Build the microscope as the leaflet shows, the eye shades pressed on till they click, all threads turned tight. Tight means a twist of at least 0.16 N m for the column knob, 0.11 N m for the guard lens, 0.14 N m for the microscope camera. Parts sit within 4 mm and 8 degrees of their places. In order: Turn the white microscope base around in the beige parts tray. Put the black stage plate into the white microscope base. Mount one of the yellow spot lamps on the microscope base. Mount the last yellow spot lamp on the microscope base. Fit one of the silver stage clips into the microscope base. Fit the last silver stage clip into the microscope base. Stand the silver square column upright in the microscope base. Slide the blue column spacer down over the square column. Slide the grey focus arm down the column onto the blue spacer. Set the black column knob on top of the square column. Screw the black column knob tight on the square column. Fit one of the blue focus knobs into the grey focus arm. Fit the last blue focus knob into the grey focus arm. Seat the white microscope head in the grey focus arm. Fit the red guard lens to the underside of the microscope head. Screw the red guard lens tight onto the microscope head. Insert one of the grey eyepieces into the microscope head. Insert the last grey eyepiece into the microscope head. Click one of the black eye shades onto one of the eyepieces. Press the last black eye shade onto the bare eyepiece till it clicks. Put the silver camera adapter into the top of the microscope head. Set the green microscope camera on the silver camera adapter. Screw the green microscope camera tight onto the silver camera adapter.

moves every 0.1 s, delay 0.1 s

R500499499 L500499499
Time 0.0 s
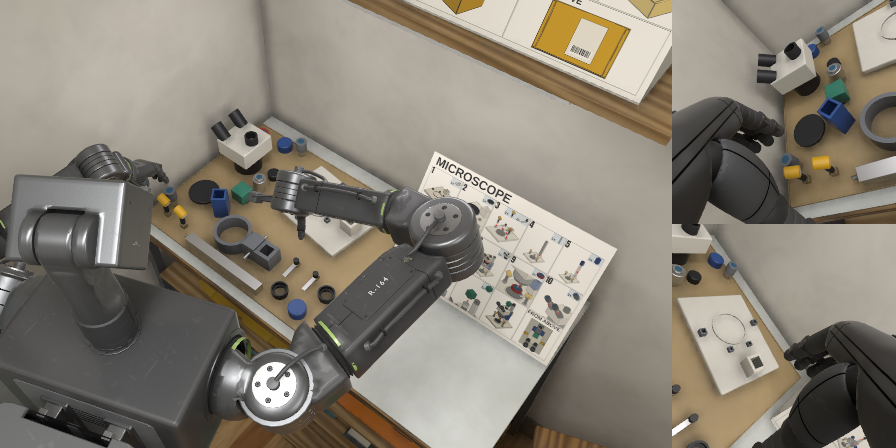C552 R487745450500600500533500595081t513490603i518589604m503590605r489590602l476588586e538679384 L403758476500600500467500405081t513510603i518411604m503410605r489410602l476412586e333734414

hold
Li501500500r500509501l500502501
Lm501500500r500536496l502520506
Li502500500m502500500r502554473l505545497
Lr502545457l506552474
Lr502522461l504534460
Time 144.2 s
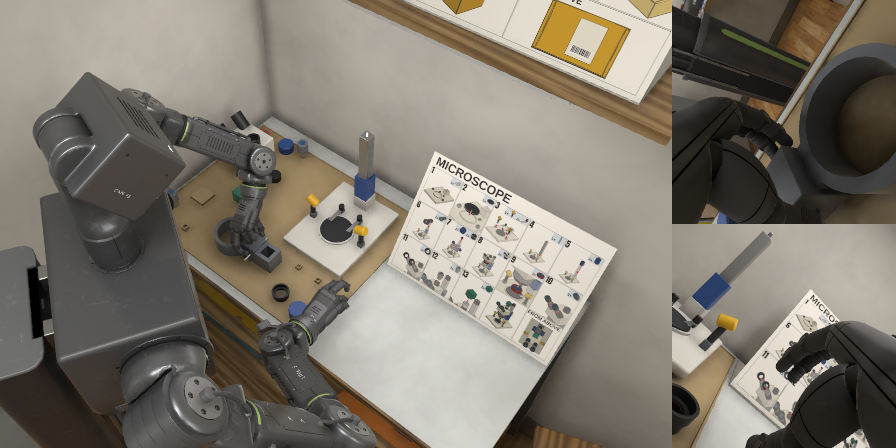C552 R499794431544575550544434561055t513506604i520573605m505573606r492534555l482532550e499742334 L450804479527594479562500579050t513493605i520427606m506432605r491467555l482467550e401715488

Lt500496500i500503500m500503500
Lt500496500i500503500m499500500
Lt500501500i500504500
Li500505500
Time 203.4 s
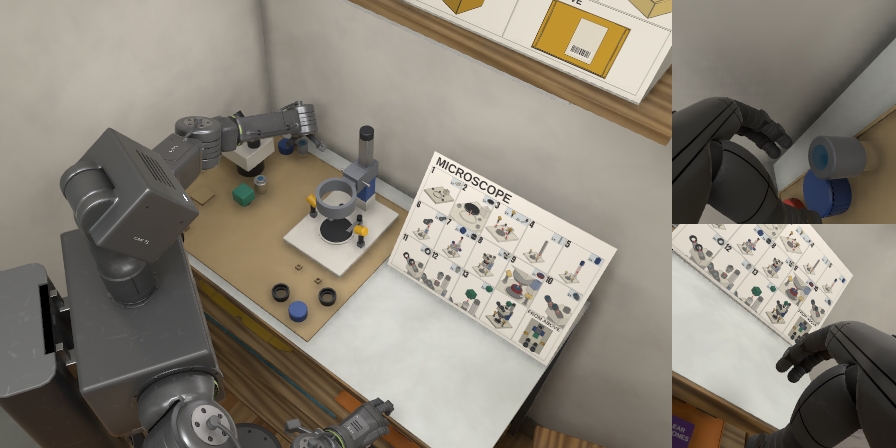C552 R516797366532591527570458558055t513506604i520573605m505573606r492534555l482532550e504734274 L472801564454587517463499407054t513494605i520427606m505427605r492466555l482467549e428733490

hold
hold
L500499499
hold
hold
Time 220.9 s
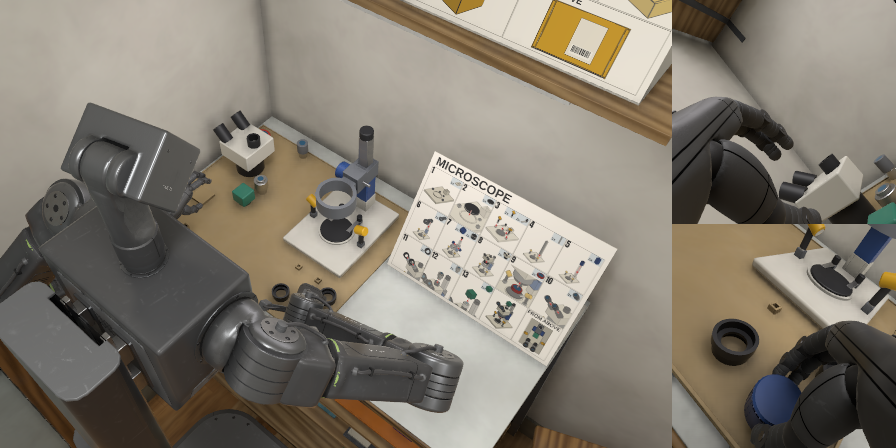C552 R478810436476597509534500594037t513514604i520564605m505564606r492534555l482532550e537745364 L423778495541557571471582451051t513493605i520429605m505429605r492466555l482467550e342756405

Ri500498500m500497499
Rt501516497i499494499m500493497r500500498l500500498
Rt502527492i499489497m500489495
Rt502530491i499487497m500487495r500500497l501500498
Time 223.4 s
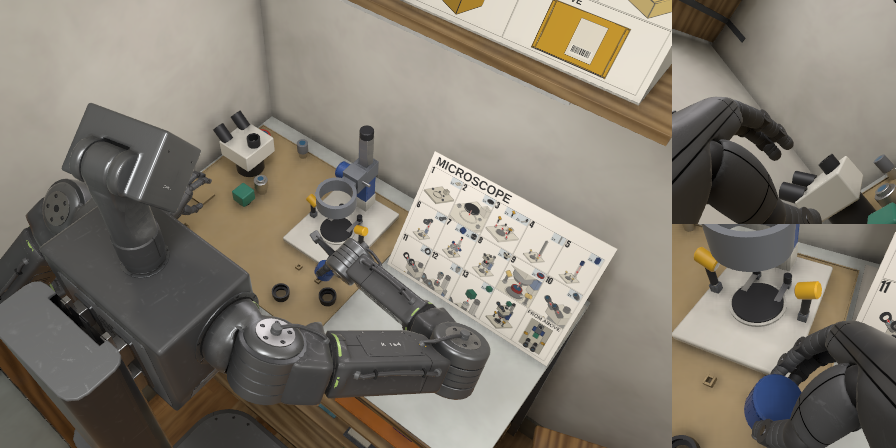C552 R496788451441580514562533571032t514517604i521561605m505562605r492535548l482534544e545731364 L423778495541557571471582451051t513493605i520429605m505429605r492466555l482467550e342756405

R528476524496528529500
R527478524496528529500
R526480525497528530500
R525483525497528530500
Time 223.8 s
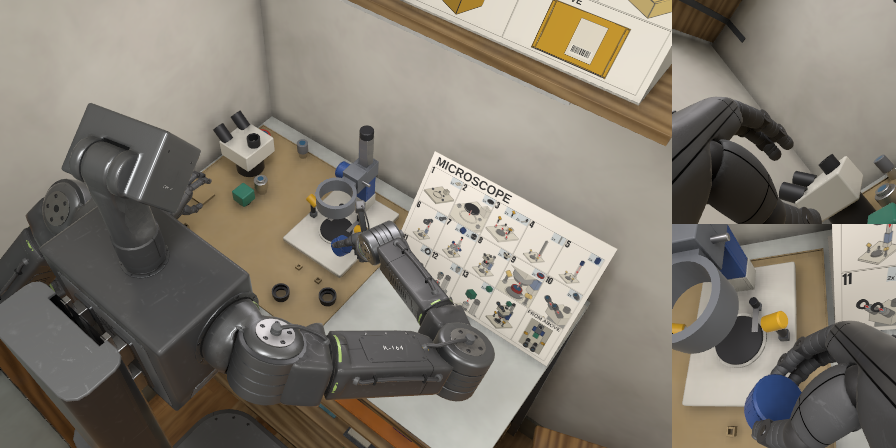C552 R505779460425557533565559547032t514517604i521561605m505562605r492535548l482534544e546729363 L423778495541557571471582451051t513493605i520429605m505429605r492466555l482467550e342756405

R524486527498528530500e497505505
R523489530499527530500
R522493534499527531500
R522499538500526531500
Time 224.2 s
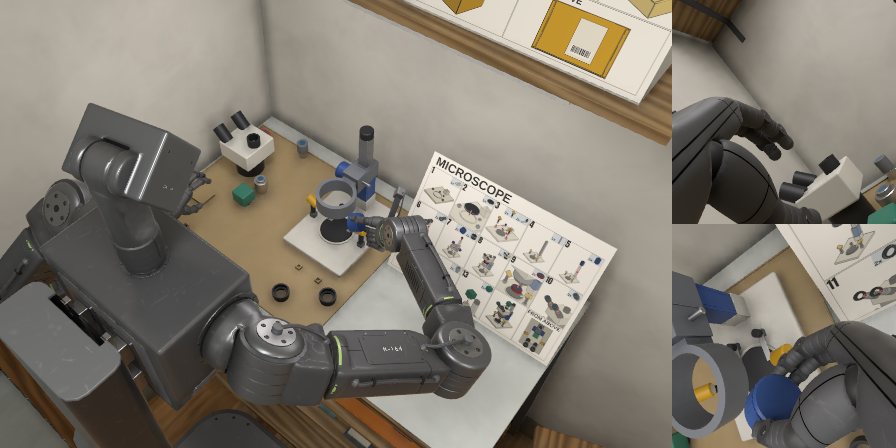C552 R514774471424530557551582526032t514517604i521561605m505562605r492535548l482534544e545731365 L423778494541557571471582451051t513493605i520429605m505429605r492466555l482467550e342756405

R522507544501524531500
R521513548502522530500
R517517544502517524500
R513517536502512517500
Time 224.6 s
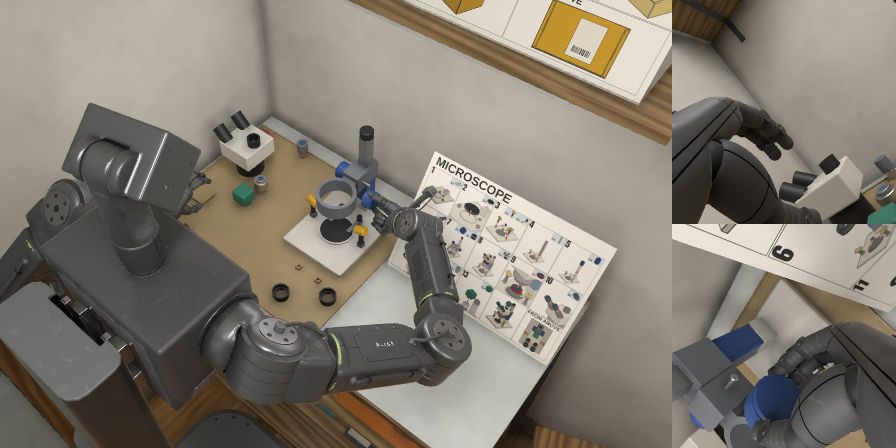C552 R522775487436503577523596516032t514517604i521561605m505562605r492535548l482534544e539738373 L423778495541557571471582451051t513493605i520429605m505429605r492466555l482467550e342756405

R507512521501507509500
R502506509
hold
R499500499
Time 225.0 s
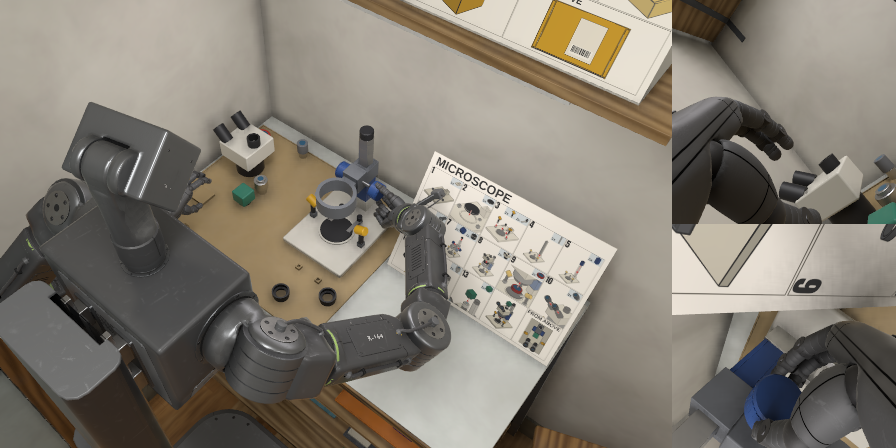C552 R525779494443494582513598515032t514517604i521561605m505562605r492535548l482534544e533743381 L423778495541557571471582451051t513493605i520429605m505429605r492466555l482467550e342756405

hold
R499499500500499500500
R499499501501496501500
R498498503501493501500
R497498504501493501500
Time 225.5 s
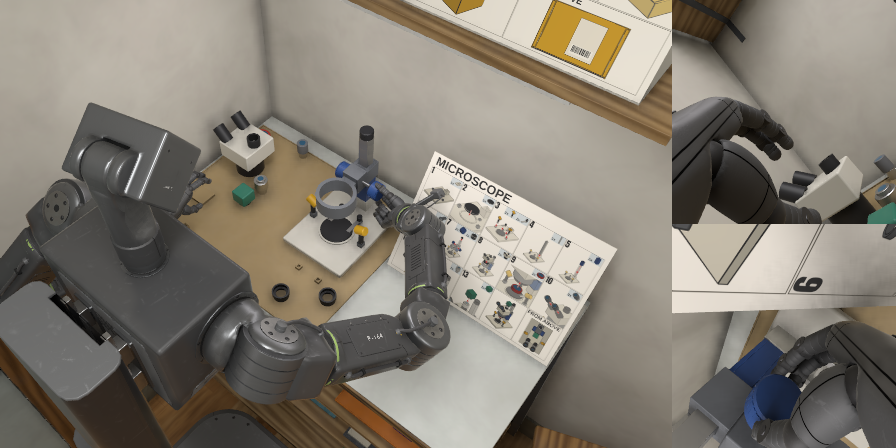C552 R525779495442494581513598516032t514517604i521561605m505562605r492535548l482534544e532743382 L423778495541557571471582451051t513493605i520429605m505429605r492466555l482467550e342756405

R495498504501495501500
R495499503
R494499503
R495499503
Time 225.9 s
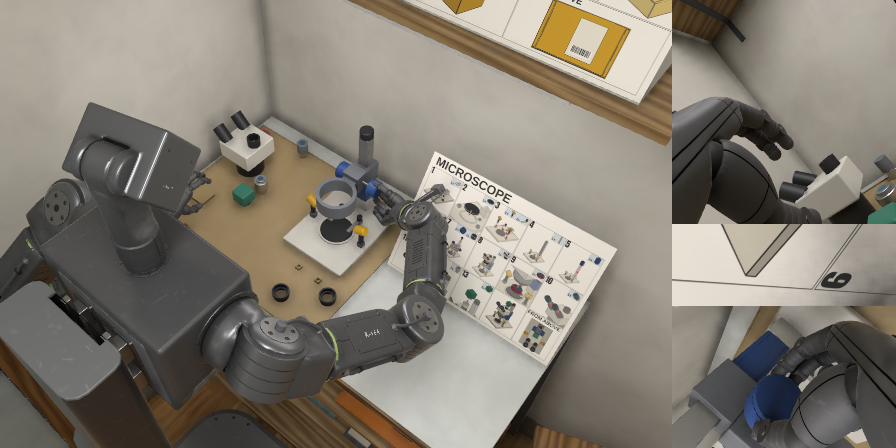C552 R523778496437493577510598518032t514517604i521561605m505562605r492535548l482534544e530744386 L423778495541557571471582451051t513493605i520429605m505429605r492466555l482467550e342756405

R495499503
R495499503
R494499503
R494499503
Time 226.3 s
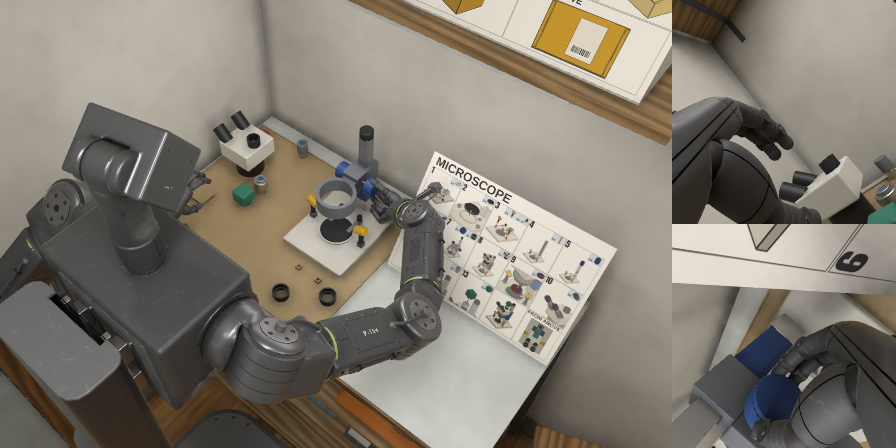C552 R522778498437493577510598518032t514517604i521561605m505562605r492535548l482534544e529744387 L423778495541557571471582451051t513493605i520429605m505429605r492466555l482467550e341756405

R494499503
R494499503
R495499503
hold
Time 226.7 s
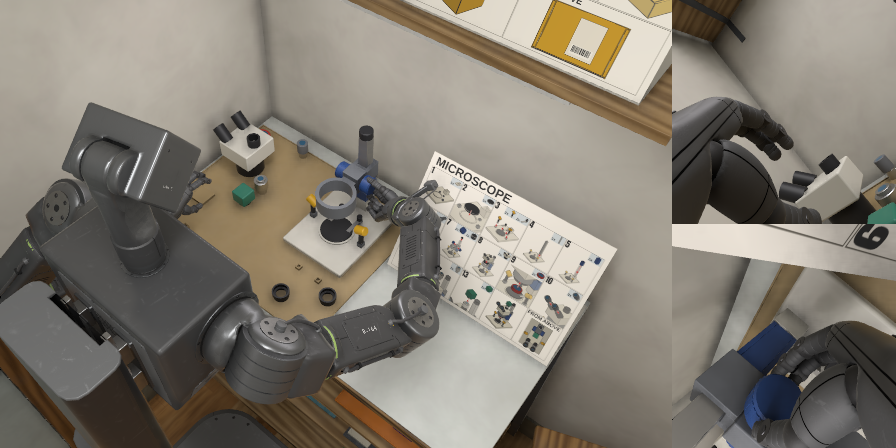C552 R520778499437492577510598518032t514517604i521561605m505562605r492535548l482534544e528744388 L423778495541557571471582451051t513493605i520429605m505429605r492466555l482467550e342756405

hold
R498499500
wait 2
R499499500500499500500t501527492i498487497m500486495r500501499
Rt500512497i499494499m500493498
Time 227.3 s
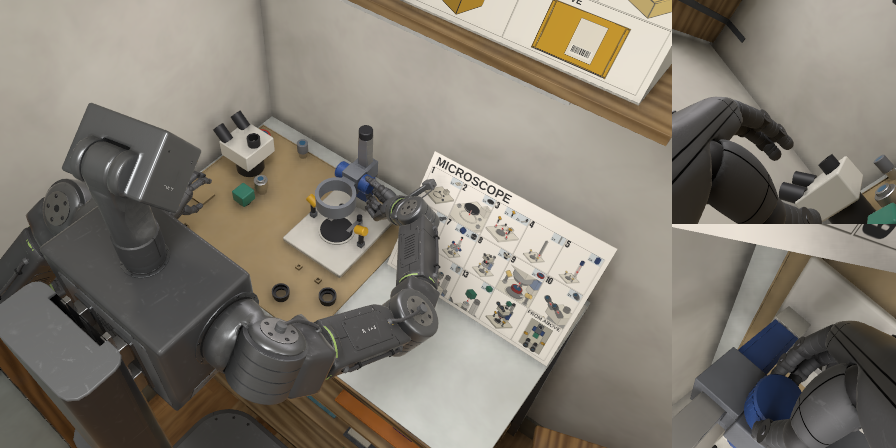C552 R519778499437493577510598518032t514517604i521561605m505561605r492535548l482534544e528744389 L423778494541557571471582451051t513493605i520429605m505429605r492466555l482467550e342756405

Rt500499500i500501500m499500500r500499500
Rt500499500m500501500r500499500
Rt500499500i500502500m500502500
Rt500499500i500502500m500502500
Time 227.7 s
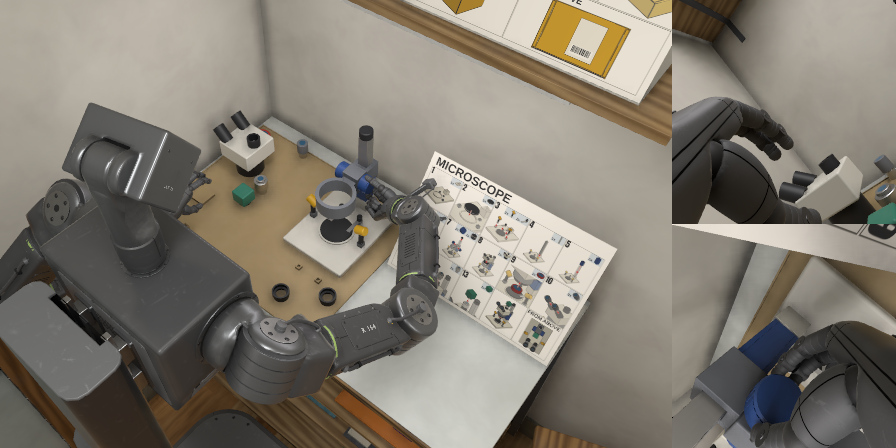C552 R519778500436493577510598518036t514514604i521562605m505563605r492535548l482534544e528743389 L423778495541557571471582451051t513493605i520429605m505429605r492466555l482467550e342756405

Rt500497500i500504500m500504500
Rt500492500i500509500m500509500r500499502l500499503
Rt499494500i499507500m500507500r500499505
Rr500500504l500500505
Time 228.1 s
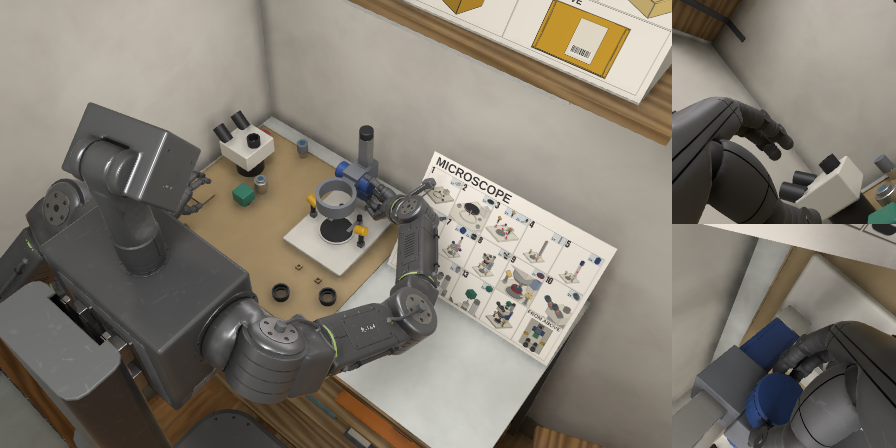C552 R519778500436493577510598518047t514509604i521569605m505569605r492534549l482533545e528743389 L423778495541557571471582451051t513493605i520429605m505429605r492466555l482467550e341756405

Rr500500503 Lt500501500i500499500m500498500
R505500492r500500502 L510500503506503503500t500502500i500497500m500497500
R512501483r500499502 L524501509513506507500
R515499468r500500502l500500501 L538500517519511514500
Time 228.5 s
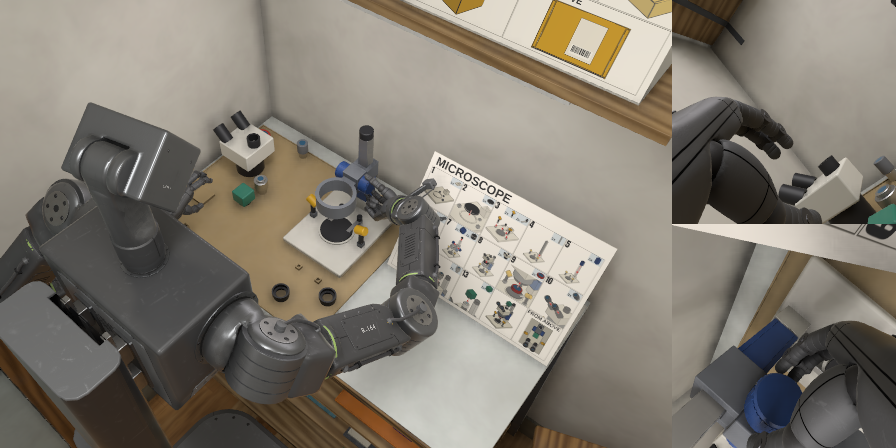C552 R520778499436493577510598518052t513507604i520571605m505572605r492534553l482533549e528743389 L424778495542556572469583454054t513494605i520427606m505427605r492466555l482467550e342756406

R512494456500498500500r500500502 L545500524522514520500
R504488443 L542498527519515523500
R496484434501497500500 L535497527515514523500
R489482431e524491430 L527495524509512522500
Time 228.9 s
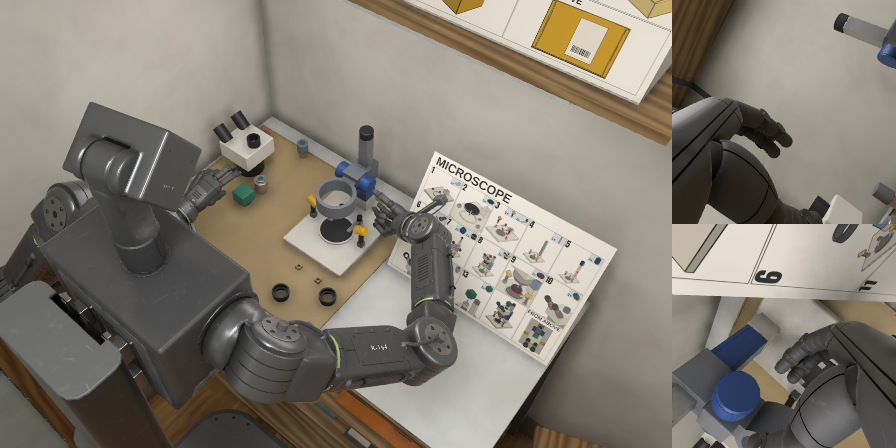C552 R523776484436493576510598517052t513507604i520571605m505572605r492533555l482533550e535745375 L439778504542547578445581480055t513494605i520426605m505427605r492466555l482467550e347763421

R485481432501499501500l501500500 L520495521506511521500
R485483440500501501500 L518495520503512523500
R488486452 L516497524501513528500
R492491469 L515498529497513532500e540512540
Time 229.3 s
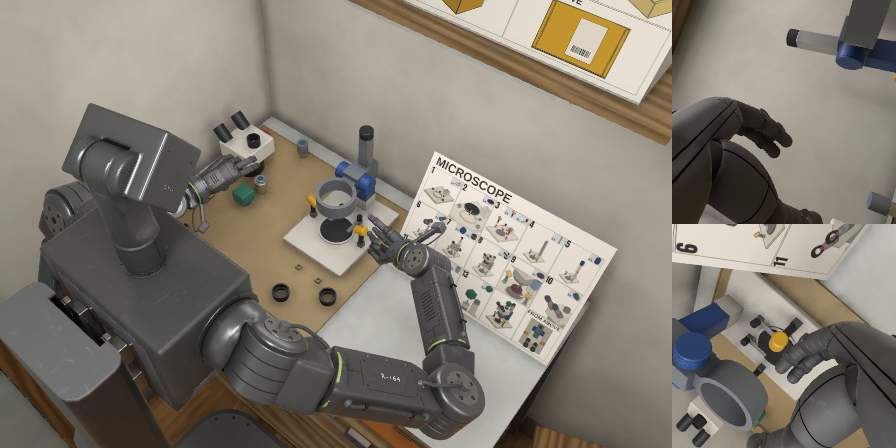C552 R519770462436493577510598518052t513507604i520571605m505572605r492533555l482533550e542741352 L447776511540552576424565496055t513494605i520426605m505427605r492466555l482467550e363773420

R495495485500500500500 L512498532495513535500e527501558
L510497531493513535500
L508496529491514535500
L506496527489514535500
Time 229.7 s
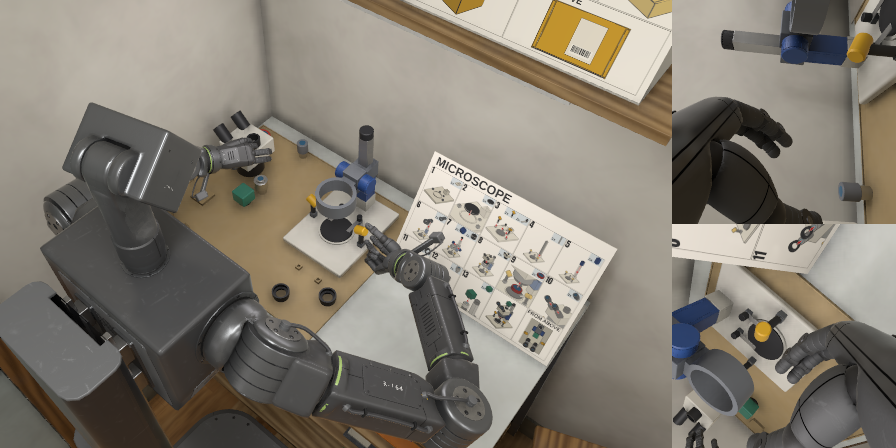C552 R518769457437493577510598517052t513507604i520571605m505572605r492533555l482533550e543738344 L452776522527569567405530508055t513495605i520426605m505426605r492466555l482467550e374774437

L505497526488515534500e509460581
L503498525487515533500e507449579
L501499524485516531500e509442574
L498500522485515528500e515443563
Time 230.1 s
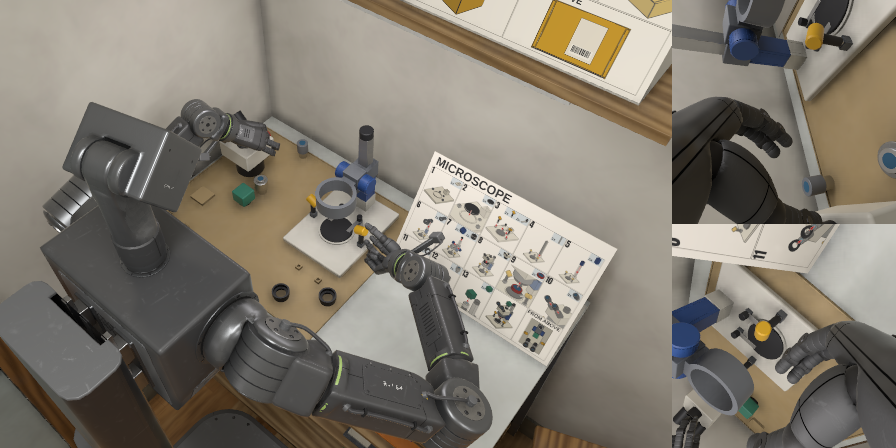C552 R518769456437493577510598518052t513507604i520571605m505572605r492533555l482533550e543738344 L454776531506584554403492524055t513494605i520426605m505426605r492466555l482467550e378762464

L498500520485514524500e520446551
L499500517486513520500e522445543
L499501515486512517500e524444537
L497502514486511515500e527444531
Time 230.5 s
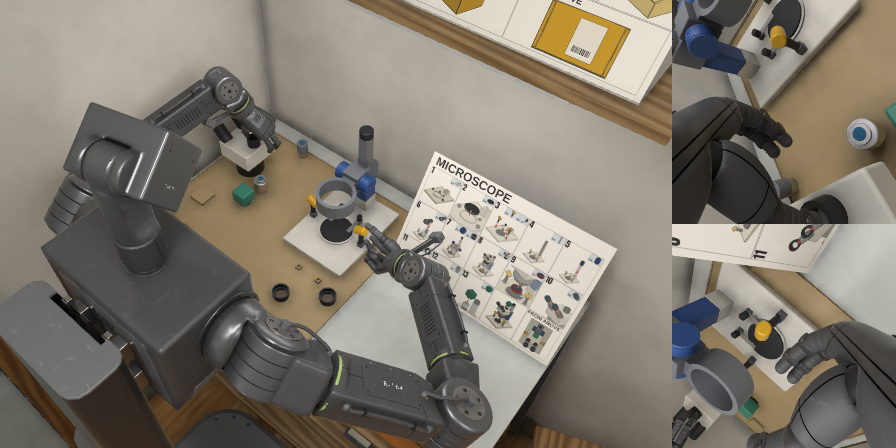C552 R518769457437493577510598518052t513507604i520571605m505572605r492533555l482533550e543738344 L453778537488591539415471543055t513495605i520426605m505426605r492466555l482467550e383743484

L496502513487510513500e531448524
L496502512488509510500e536455518
L496502510489508508500e539461512
L497500508492505505500e534472507
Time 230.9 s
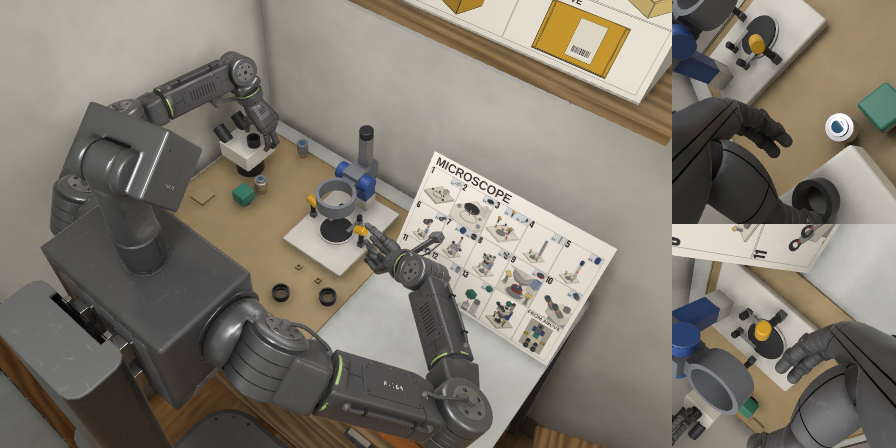C552 R518769457437493577510598518052t513507604i520571605m505572605r492533555l482533550e543738344 L452779541478594526426467558055t513495605i520426605m505426605r492466555l482467550e393725493

hold
hold
hold
hold
